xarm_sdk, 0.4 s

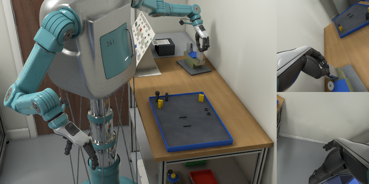R 287 -482 1093, 0 0 -100, 100 0 0, 96, tips 15 -12 123, 21 106 124, 4 106 125. L 233 698 1008, 0 0 -100, -91 41 0, 14, tips 15 -33 124, 23 -62 125, 6 -63 125. Base. Camera 910 -1150 1888, -44 73 -52, 86 51 -1
right.set_servo_cartesian([286.6, -482.1, 1093.4, 180.0, 0.0, 90.0])
right.set_gripper_position(850)
right.move_thumb(15.0, -12.0, 123.1)
right.move_index(21.2, 105.6, 124.3)
right.move_middle(4.0, 106.3, 125.3)
left.set_servo_cartesian([233.3, 697.8, 1007.9, -179.9, -0.1, -114.2])
left.set_gripper_position(128)
left.move_thumb(15.2, -33.1, 123.7)
left.move_index(23.4, -62.5, 124.8)
left.move_middle(6.0, -62.7, 124.7)
base.move(0.0, 0.0, 0.0)

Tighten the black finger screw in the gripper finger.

right.set_servo_cartesian([286.7, -482.1, 1093.3, 180.0, 0.0, 90.0])
left.set_servo_cartesian([233.6, 696.9, 1005.8, -180.4, -0.4, -97.2])
left.set_gripper_position(119)
left.move_thumb(14.8, -31.9, 123.7)
left.move_index(23.5, -63.4, 124.8)
left.move_middle(6.1, -63.7, 124.7)
